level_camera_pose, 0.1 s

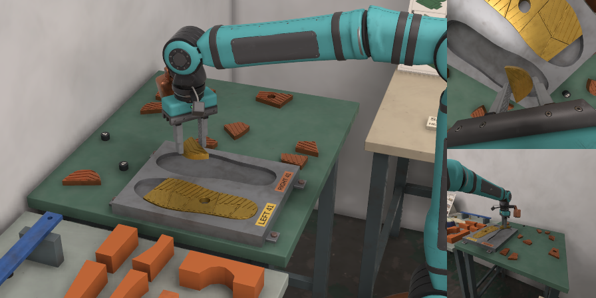R -79 846 1405, 0 100 0, -88 0 -48, 45. Camera 930, 0 52 85, 100 1 0
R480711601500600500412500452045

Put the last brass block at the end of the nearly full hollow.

R469711592500600500400500500035
